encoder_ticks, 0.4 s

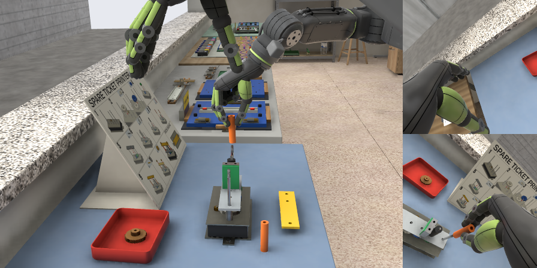R joints 113 74 -107 112 71 -64 47, 495 -346 207, 1 0 -100, 100 -6 1, 7, tips 15 35 124, 23 57 125, 7 57 125, -10 42 56, -22 42 51. L joints 111 20 -73 79 -107 98 -125, 551 67 410, 0 0 -100, -100 0 0, 96, tips 15 12 123, 21 -106 124, 4 -106 125, -13 -107 122, -28 -104 102. Torso joints 416. Base. Camera 503 619 513, 6 -94 -33, -100 -5 -3
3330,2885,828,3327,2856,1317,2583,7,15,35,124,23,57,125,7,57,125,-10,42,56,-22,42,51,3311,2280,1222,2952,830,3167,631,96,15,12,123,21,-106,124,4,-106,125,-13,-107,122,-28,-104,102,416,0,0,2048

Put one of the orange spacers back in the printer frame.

3315,2898,824,3345,2820,1342,2604,0,16,42,122,23,53,124,6,54,124,-10,42,56,-21,41,52,3311,2280,1222,2951,830,3167,631,96,15,12,123,21,-106,124,4,-106,125,-13,-107,122,-28,-104,102,416,0,0,2048
